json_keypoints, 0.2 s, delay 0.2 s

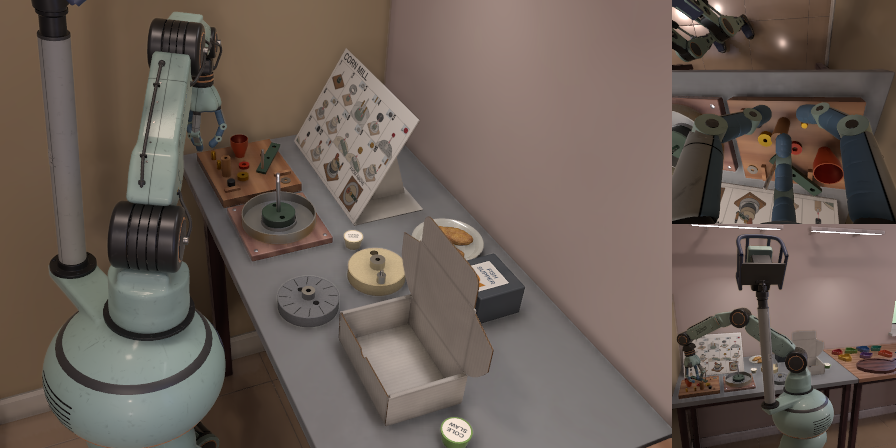R 365 439 122, -14 -12 -98, 75 63 -18, 30, tips 0 -23 147, 20 11 147, -20 11 147. Base. Camera -468 -959 1082, 54 59 -60, 75 -66 3
{"arm": {"points": [381.3, 453.7, 240.2, 345.8, 423.7, 126.8, 383.3, 455.1, 117.7], "thumb": [0.0, -23.1, 146.5], "index": [20.0, 11.4, 146.8], "middle": [-19.7, 10.9, 146.6]}, "base": [0.0, 0.0, 0.000]}

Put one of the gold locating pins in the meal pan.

{"arm": {"points": [382.1, 452.3, 240.5, 346.4, 422.6, 127.1, 383.9, 454.0, 118.0], "thumb": [0.0, -23.0, 146.5], "index": [20.1, 11.6, 147.0], "middle": [-19.6, 11.6, 146.4]}, "base": [-2.0, 7.0, 0.009]}
